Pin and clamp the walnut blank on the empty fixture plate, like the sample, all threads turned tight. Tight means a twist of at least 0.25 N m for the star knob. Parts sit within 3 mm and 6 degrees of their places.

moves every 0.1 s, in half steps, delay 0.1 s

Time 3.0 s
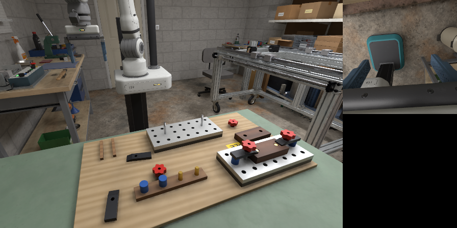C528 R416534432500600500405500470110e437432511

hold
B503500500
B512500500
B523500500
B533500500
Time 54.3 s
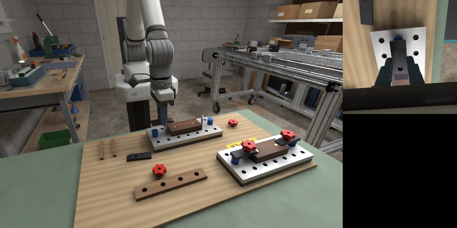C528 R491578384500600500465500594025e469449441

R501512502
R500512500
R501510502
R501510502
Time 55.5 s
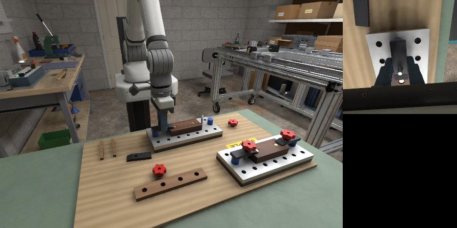C528 R491584384500600500465500594025e471452437

hold
R500502500500500500512
hold
hold
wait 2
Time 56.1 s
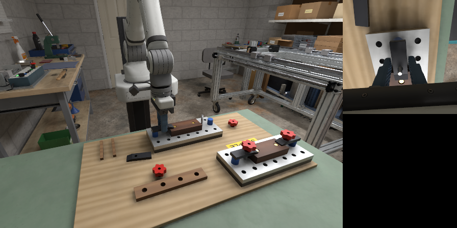C528 R491584384500600500465500594030e471452437

hold
R499484498500502500505
R495456493
R480442473500506500500
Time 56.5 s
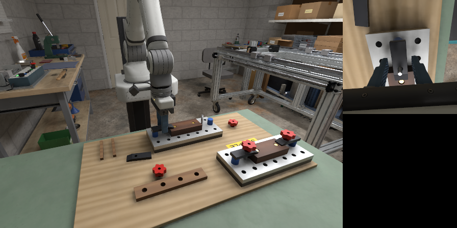C528 R491585384500600500465500594041e470452437

R456446447500510500500
R440472423502514499500
R432500413500514500500
R440536423500514500500
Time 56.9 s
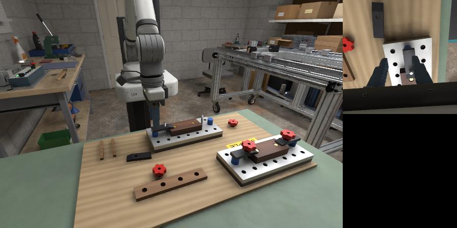C528 R483574374500600500472500596042e465450438

R454570441500514500500
R471586462500512500500
R486578482498508501500
R496552495498506501500
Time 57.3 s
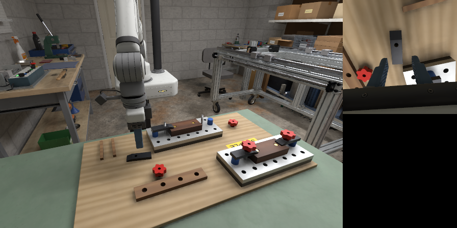C528 R473586361501600501481499598042e461460425

R498524501
R500506500
hold
hold
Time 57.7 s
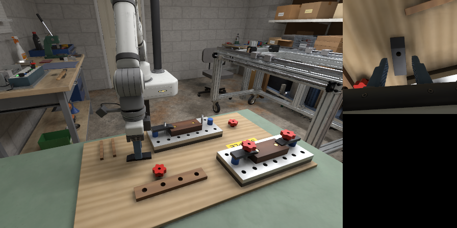C528 R473593360501600500484500599042e461464421

hold
R499508498
R499518498
R499522498
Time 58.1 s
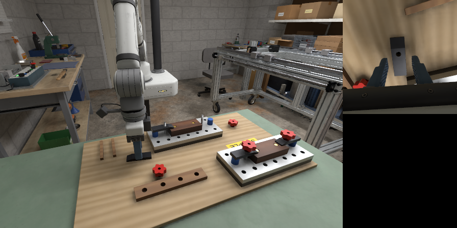C528 R473594360500600500484500599042e462464421

R499520498
hold
hold
R500500500
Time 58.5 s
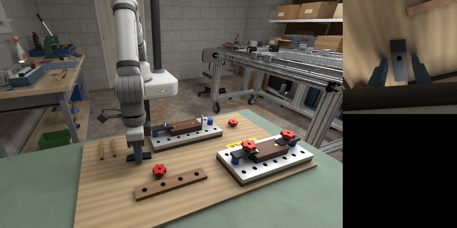C528 R472597360500600500484500599042e462467418

R501500502501500502460
R500500500501500502460
R500500500500500500460
R500500500500500500465
hold
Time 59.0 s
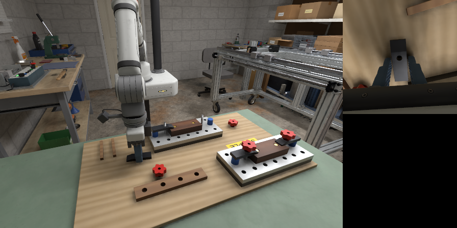C528 R473597360500600500484500599026e462467418

hold
R500484500
R501460502500498500500
R507430506499496498500
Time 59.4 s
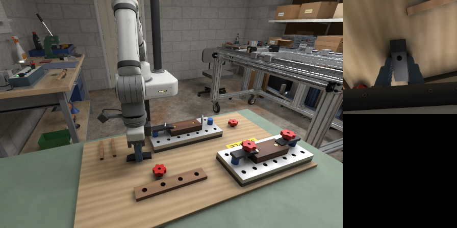C528 R473596360500600501484499599025e462466419

R519410514500494500500
R535406522500494500500
R553418534500494500500
R569440547500492500500
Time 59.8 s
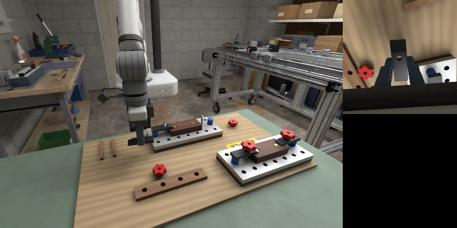C528 R475582362500600500481500598025e463457428

R581462555500492500500
R587482559502492499500
R590494560502494499500
R590500560502494499500
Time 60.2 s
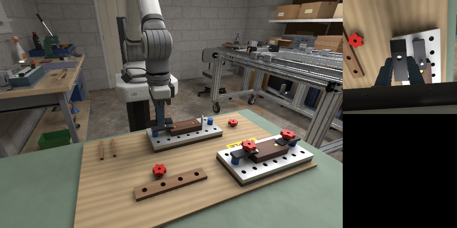C528 R492571373500600500475500597025e469450438

R592500560500492500500
R592500560500492500500
R590500560499492498500
R587504559501494497500
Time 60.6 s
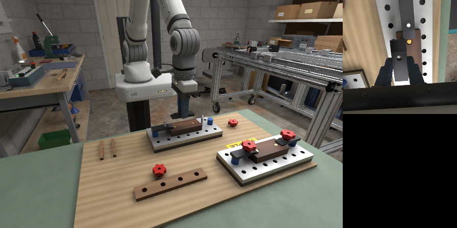C528 R511571385499600500470500595025e477449444

R585508558502494499500
R571514546500494500500
R547520530
R521518515
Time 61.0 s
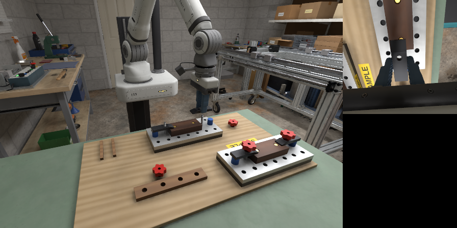C528 R526572396500600500466500594025e486450449

hold
R501502502
hold
hold
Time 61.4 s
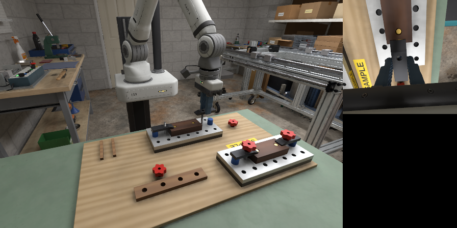C528 R531575399500600500465500594025e488451449

R500500500500498500500
R499502503
R500506504
R500510504
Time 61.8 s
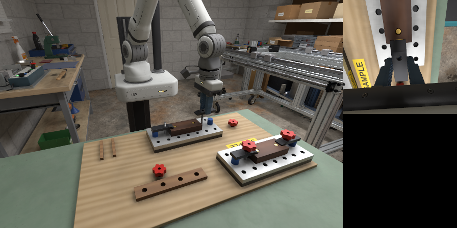C528 R531576399500600500465500594025e488451449

R501510502
R500510500
R500510500
R498510501
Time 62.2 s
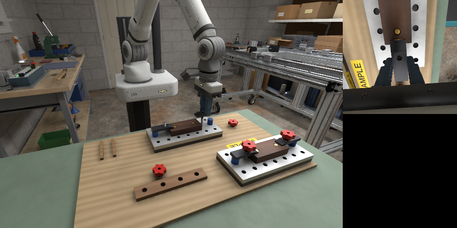C528 R531578399500600500465500594025e489451448

R500510500
R500508500
R500508500
R500510500
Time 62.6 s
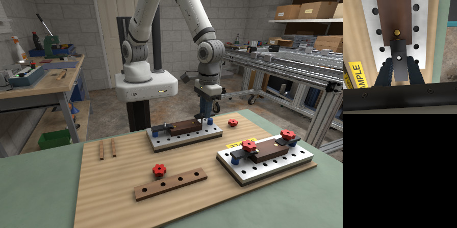C528 R531580399500600500465500594025e490453447

R500510500
R500510500
R498510501
R498510501
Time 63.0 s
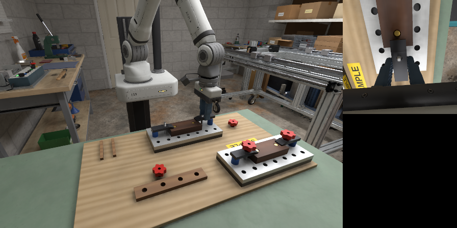C528 R531582399500600500465500594025e490453446

R500510500
R500510500
R500508500
hold
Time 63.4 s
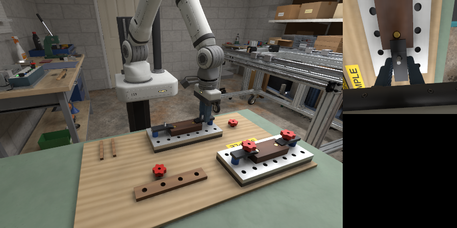C528 R531584399500600500465500594025e491455445

hold
R500500500
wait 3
R500500500500500500512
hold
hold
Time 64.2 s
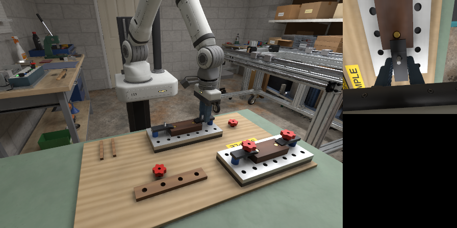C528 R531584399500600500465500594025e491455445

hold
hold
hold
R500494500500494500513
R504478500500478500500
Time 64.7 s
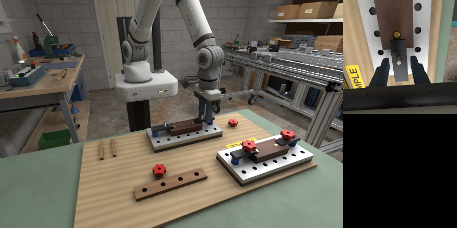C528 R531584399500600500465500594037e491455445

R512466504500458500500
R523464508500438500500
R531472511502426499500
R537478511502420499500
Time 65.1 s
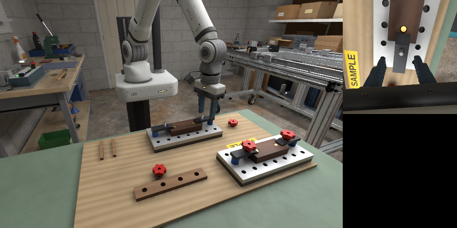C528 R532579400500600500446500584050e490452448

R543484510500418500500
R544490512500418500500
R547494513500418500500
R545498514500420500500
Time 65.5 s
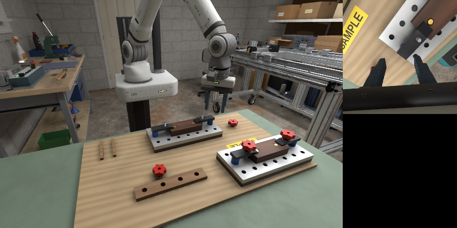C528 R542575402500600500406500535050e493453450

R545500514500420500500
R545502514500418500500
R544506512502418499500
R544512512502418499500
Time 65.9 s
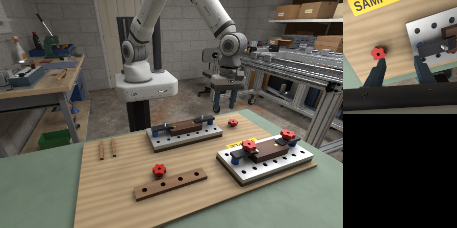C528 R550575405500600500401500486050e498455451

R541518511500420500500
R539522510499420498500
R532530510499418498500
R526536506500418500500
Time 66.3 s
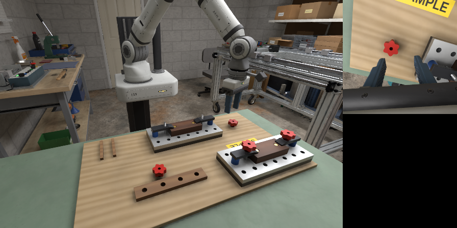C528 R559578407500600500430500429050e504459451

R519540505500420500500
R512540504500424500500
R505534502500438500500
R501520502500466500500
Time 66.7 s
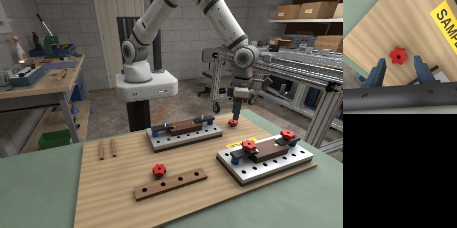C528 R564585408500600500473500404050e509464449

hold
hold
R498498501500500500500
R500500500
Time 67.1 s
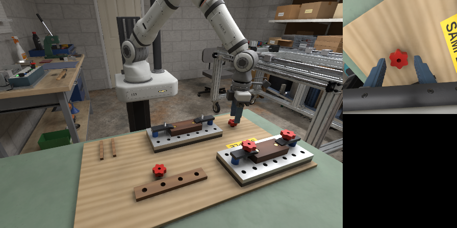C528 R564589409500600500495500400050e510466448

hold
R498504501
R495516504
R493526505
R497530503
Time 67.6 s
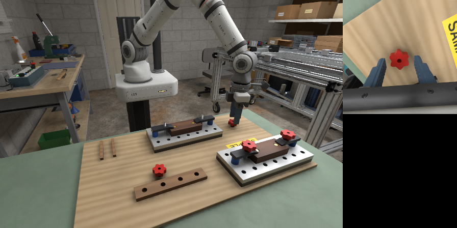C528 R564590409500600500495500400050e510466448

R498524501500500500460
R500512500499500498460
R500502500499500498460
R500498500500500500460
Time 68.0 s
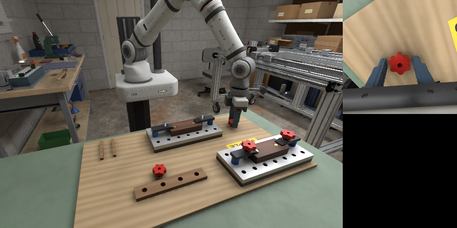C528 R563595409500600500495500400041e512468447

R500500500500500500463
R500500500
R498490501500492500500
R498468501500476500500
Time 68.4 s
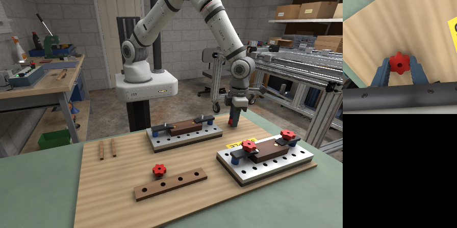C528 R563595409500600500495500400033e512468447

R496448500500456500500
R492434497500438500500
R485434495501426502500
R477436492501420502500
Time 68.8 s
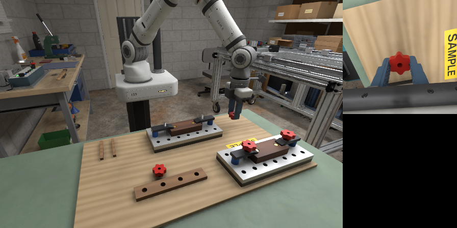C528 R562586409500600500523500403033e508463449

R466442490500418500500
R455450486500420500500
R445462482500420500500
R440476479500420500500
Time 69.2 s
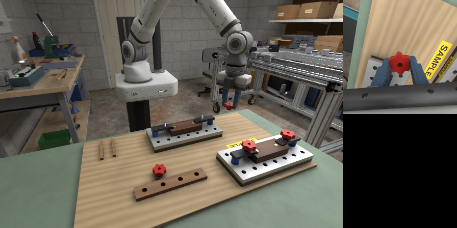C528 R554573406500600500576500436033e500456452

R435486479500418500500
R433494480500418500500
R433500480500420500500
R433504480501420502500
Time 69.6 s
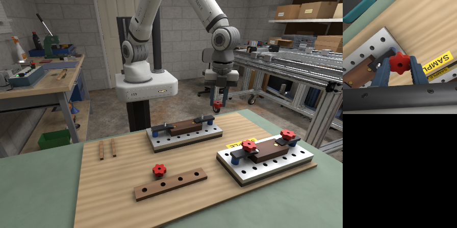C528 R541571402501600500599499488033e492451452

R438506480500424500500
R450512484500434500500
R466514490500452500500
R485508495
